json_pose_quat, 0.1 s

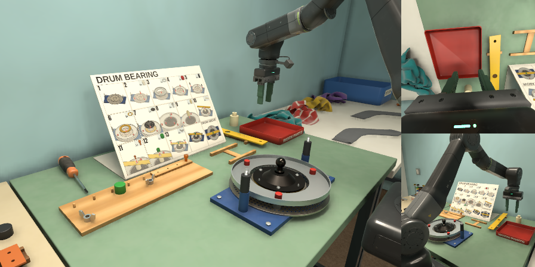R 642 -186 993, 0 0 -100, 0 100 0, 47. Base. Camera 76 754 1239, 65 -68 -34, -72 -70 2
{"arm": {"position": [0.642, -0.186, 0.993], "rotation": [0.000, -0.002, 1.000, -0.001], "gripper": 0.047}, "base": [0.000, 0.000, 0.000]}

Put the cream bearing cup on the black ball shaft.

{"arm": {"position": [0.699, -0.193, 0.984], "gripper": 0.050}}
